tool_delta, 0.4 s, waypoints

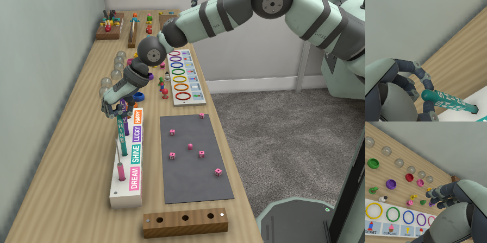R 83 269 1217, 0 100 0, -89 0 46, 81, tips 13 -10 103, 18 89 104, 3 90 105, -11 90 102. L -171 435 691, 0 100 0, 95 0 30, 2, tips 9 -28 90, 21 -48 92, 6 -37 60, -8 -35 53. Base. Camera 600, -1 54 84, 100 1 0

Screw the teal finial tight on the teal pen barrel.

R500500500500500500500 L500500500499500502502t495501500i504498500m500500500r500500499 B500500500
